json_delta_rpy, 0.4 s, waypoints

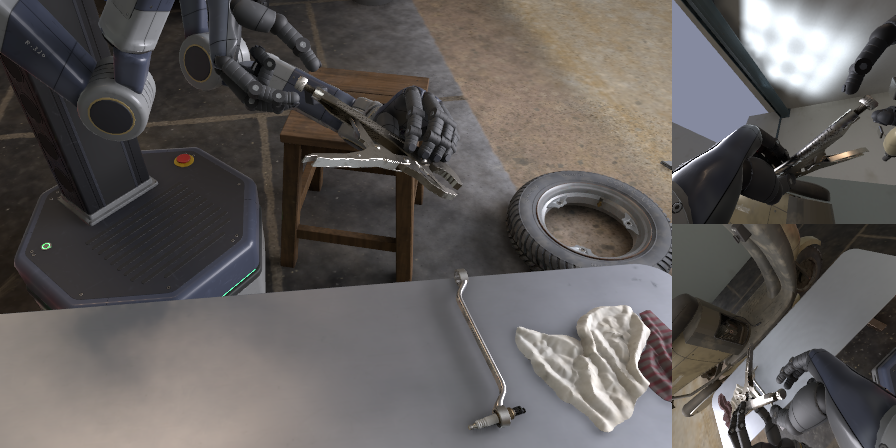R 511 -10 778, 82 33 -47, 0 -82 -58, 30, tips 15 25 124, 24 70 125, 7 69 125, -10 40 66, -21 39 60. L 633 36 709, 61 -79 2, -40 -32 -86, 9, tips 16 -35 124, 21 -58 125, 3 -60 125, -13 -60 122, -28 -58 109. Camera 896 -406 1103, -46 54 -71, 77 64 -1

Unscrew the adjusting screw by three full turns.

{"right": {"position": {"x": -1.4, "y": -0.5, "z": 0.0}, "rotation": {"roll": -0.4, "pitch": -0.6, "yaw": 0.7}, "grip": 0.16, "thumb": {"thumb_x": 0.1, "thumb_y": 6.3, "thumb_z": 0.0}, "index": {"index_x": 0.0, "index_y": -9.6, "index_z": 0.1}, "middle": {"middle_x": 0.0, "middle_y": -9.6, "middle_z": 0.1}, "ring": {"ring_x": 0.0, "ring_y": -0.2, "ring_z": 0.1}, "little": {"little_x": 0.2, "little_y": 0.0, "little_z": 0.1}}, "left": {"position": {"x": -0.1, "y": 0.0, "z": 1.0}, "rotation": {"roll": -0.1, "pitch": 0.1, "yaw": 0.0}, "grip": 0.00, "thumb": {"thumb_x": 4.1, "thumb_y": -20.0, "thumb_z": -7.9}, "index": {"index_x": -0.6, "index_y": 8.5, "index_z": -3.0}, "middle": {"middle_x": 0.1, "middle_y": 1.3, "middle_z": -0.4}, "ring": {"ring_x": 0.0, "ring_y": 2.4, "ring_z": -0.7}, "little": {"little_x": 1.1, "little_y": 1.2, "little_z": -0.4}}}
